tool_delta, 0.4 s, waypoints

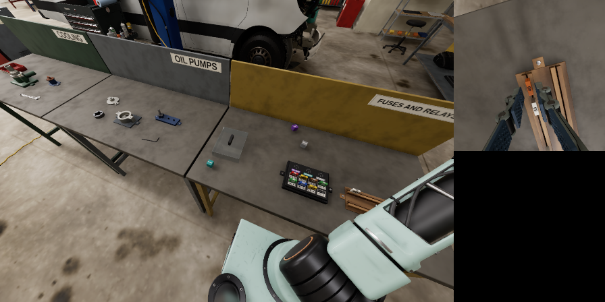R 733 607 177, -1 100 0, -39 -1 -92, 24. Base. Camera 677, 0 81 58, 100 0 0

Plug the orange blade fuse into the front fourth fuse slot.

R500500514500501500500
